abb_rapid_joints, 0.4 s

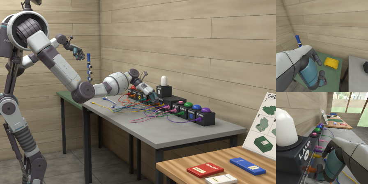R joints 46 15 -26 77 -22 -96 120, 834 -306 57, 47 -9 -88, -11 -99 4, 21, tips 31 27 133, 26 82 136, 8 55 93. L joints 11 51 26 117 48 -80 55, 596 554 301, 30 -36 -88, -76 -64 0, 10, tips 24 -37 133, 26 -80 135, 9 -54 93. Torso joints 539. Base. Camera -362 -2345 553, 45 87 -17, 89 -46 -1
T_ROB_R: MoveAbsJ [46.4,14.6,-26.3,77.4,-21.6,-95.7,119.8], vmax, fine, tool0;
T_ROB_R: g_MoveTo 20.9;
T_ROB_R: Set_thumb [30.9,26.8,133.0];
T_ROB_R: Set_index [25.6,81.8,135.8];
T_ROB_R: Set_middle [8.4,54.5,92.8];
T_ROB_L: MoveAbsJ [10.9,50.7,25.7,117.1,47.8,-79.6,54.6], vmax, fine, tool0;
T_ROB_L: g_MoveTo 9.8;
T_ROB_L: Set_thumb [24.2,-36.8,133.4];
T_ROB_L: Set_index [26.0,-79.8,135.1];
T_ROB_L: Set_middle [8.7,-54.2,92.8];
Set_torso [539.5];
Set_base [0.0,0.0,0.0];

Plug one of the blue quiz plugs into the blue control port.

T_ROB_R: MoveAbsJ [42.5,17.1,-25.8,88.1,-20.8,-102.1,118.0], vmax, fine, tool0;
T_ROB_R: g_MoveTo 9.8;
T_ROB_R: Set_thumb [24.6,36.2,132.0];
T_ROB_R: Set_index [25.5,79.4,135.2];
T_ROB_R: Set_middle [8.4,54.6,93.1];
T_ROB_L: MoveAbsJ [10.9,50.6,25.6,116.9,47.7,-79.5,54.6], vmax, fine, tool0;
T_ROB_L: g_MoveTo 9.7;
T_ROB_L: Set_thumb [24.1,-36.1,133.4];
T_ROB_L: Set_index [25.9,-80.4,135.4];
T_ROB_L: Set_middle [8.0,-54.7,92.5];
Set_base [-0.5,-0.1,0.0];
